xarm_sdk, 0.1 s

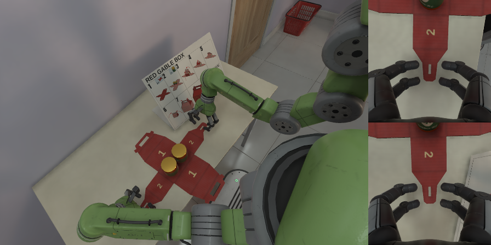R 411 -102 36, 0 34 -94, 100 0 0, 41, tips 19 -29 131, 18 28 131, -18 28 131, -18 -28 131. L 412 326 35, 0 -35 -94, -100 0 0, 41, tips 19 28 130, 18 -28 130, -18 -28 130, -18 28 131. Base. Camera 162 263 791, 37 -37 -85, -81 -57 -10
right.set_servo_cartesian([410.9, -102.1, 36.1, 179.7, -20.0, 90.0])
right.set_gripper_position(275)
right.move_thumb(18.5, -28.9, 130.8)
right.move_index(18.4, 28.0, 130.6)
right.move_middle(-18.4, 28.3, 130.5)
right.move_ring(-18.4, -28.1, 130.6)
left.set_servo_cartesian([412.1, 325.8, 35.3, 179.8, -20.5, -90.0])
left.set_gripper_position(276)
left.move_thumb(18.6, 28.5, 130.3)
left.move_index(18.4, -28.4, 130.3)
left.move_middle(-18.4, -28.2, 130.2)
left.move_ring(-18.4, 27.9, 130.8)
base.move(0.0, 0.0, 0.0)

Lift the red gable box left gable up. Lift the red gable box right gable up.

right.set_servo_cartesian([411.2, -101.9, 36.2, 179.8, -19.9, 90.0])
right.set_gripper_position(280)
right.move_thumb(18.5, -28.7, 130.7)
right.move_index(18.4, 29.0, 130.6)
right.move_middle(-18.4, 28.2, 130.6)
right.move_ring(-18.4, -28.0, 130.7)
left.set_servo_cartesian([412.3, 325.7, 35.6, 180.2, -20.2, -90.1])
left.set_gripper_position(279)
left.move_thumb(18.6, 29.0, 130.3)
left.move_index(18.4, -28.7, 129.8)
left.move_middle(-18.4, -28.5, 129.8)
left.move_ring(-18.4, 28.0, 130.9)
base.move(0.1, 0.0, 0.0)
